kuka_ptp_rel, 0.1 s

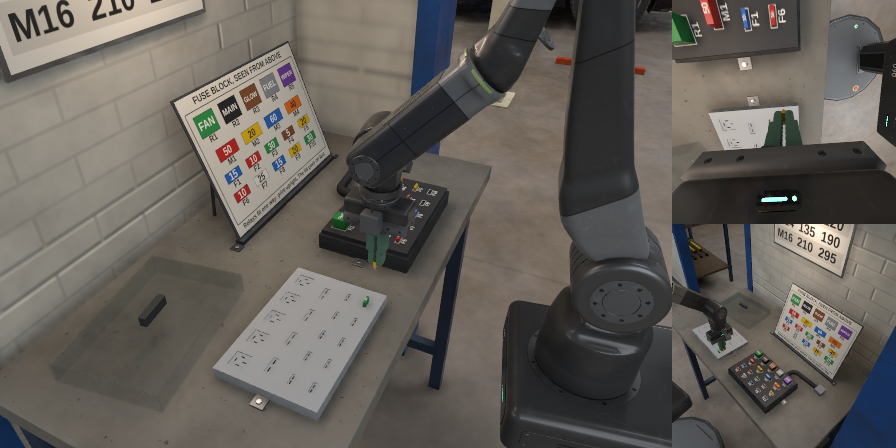R joints 3 25 111 1 44 -83, 410 -83 73, 0 1 -100, -98 18 0, 4. Torso joints 500. Base. Camera 279 631 653, 23 -79 -58, -96 -27 -1

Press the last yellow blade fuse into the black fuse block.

PTP_REL {A1 3.76, A2 0.40, A3 -0.66, A4 0.02, A5 0.26, A6 -3.77}
GRIP(0.0)
